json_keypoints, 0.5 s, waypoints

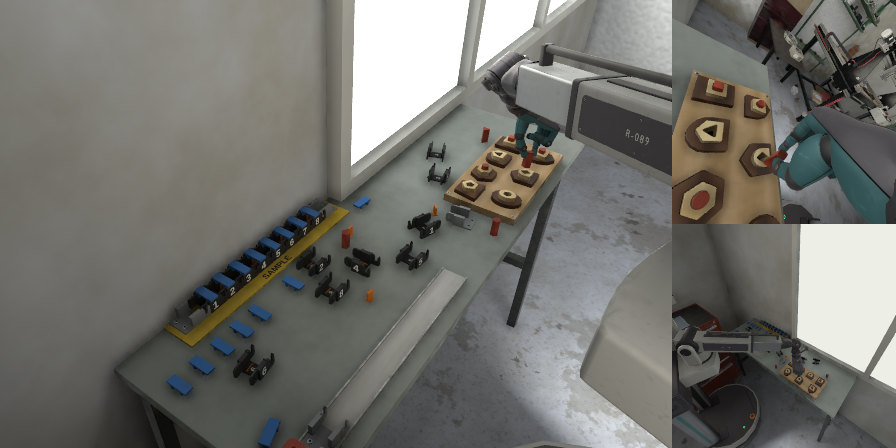R 596 -336 97, -6 7 -100, -30 -95 -5, 0, tips 15 38 121, 16 62 122, 7 33 70, -8 28 64, -17 31 57. Base. Camera -45 686 761, 64 -46 -62, -59 -81 0
{"arm": {"points": [603.3, -344.2, 216.2, 598.7, -326.3, 97.2, 592.6, -345.3, 96.3], "thumb": [15.4, 37.5, 120.7], "index": [15.7, 62.3, 122.2], "middle": [6.9, 32.9, 70.3], "ring": [-7.6, 28.4, 64.1], "little": [-16.8, 31.0, 56.5]}, "base": [0.0, 0.0, 0.000]}

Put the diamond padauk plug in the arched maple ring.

{"arm": {"points": [605.0, -353.3, 207.3, 600.6, -335.4, 88.3, 594.4, -354.4, 87.3], "thumb": [16.2, 45.7, 117.8], "index": [16.7, 53.7, 120.2], "middle": [6.9, 32.4, 70.8], "ring": [-7.9, 28.4, 63.2], "little": [-16.6, 30.6, 57.9]}, "base": [0.0, 0.2, 0.000]}
